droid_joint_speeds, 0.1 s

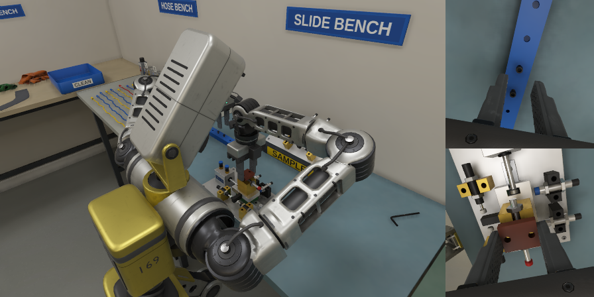R joints 113 11 -89 107 -67 88 6, 309 32 124, -1 0 -100, 100 1 -1, 39. L joints 122 54 -124 78 -71 87 109, 494 383 87, -1 1 -100, -100 -2 1, 28. Torso joints 323. Base. Camera -136 -461 659, 49 67 -55, 78 -62 -6

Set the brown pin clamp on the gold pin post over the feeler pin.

[0.00, -0.02, -0.01, -0.01, -0.01, 0.00, 0.00, 0.74, 0.00, -0.01, 0.00, -0.01, 0.00, 0.00, 0.00, 0.75, 0.000, 0.000, 0.000, 0.00]
